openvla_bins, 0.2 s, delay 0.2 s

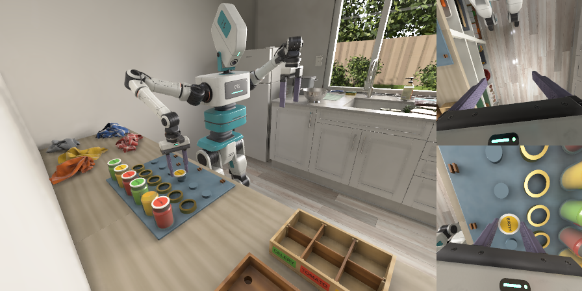R -188 126 954, 7 91 41, -89 24 -39, 61. L 357 -219 993, 7 91 41, 71 -34 62, 128. Base. Camera 1419, -7 -91 -42

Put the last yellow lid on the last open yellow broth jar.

102 120 93 128 128 128 109 128 128 128 128 128 128 255 128 128 128
